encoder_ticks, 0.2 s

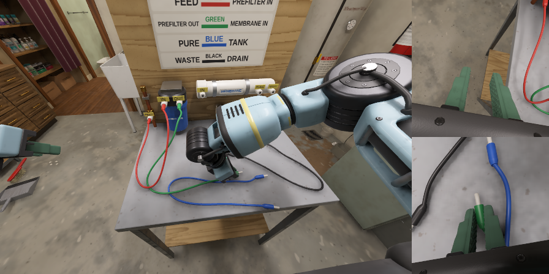R joints 135 10 -121 101 -87 94 169, 470 -141 16, 6 -57 -82, -99 -11 0, 12. L joints 109 76 -54 134 -105 90 55, 467 336 201, 58 1 -82, 0 -100 -1, 28. Torso joints 355. Base. Head -7 43. Camera 214 -10 441, 73 -9 -68, -12 -99 0
3588,2167,671,3197,1059,3121,3974,12,3287,2912,1433,3577,856,3077,2672,28,355,0,0,2048,1971,2538

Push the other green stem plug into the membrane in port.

3587,2166,671,3196,1060,3122,3974,0,3287,2911,1434,3578,856,3077,2673,28,355,0,0,2048,1972,2538
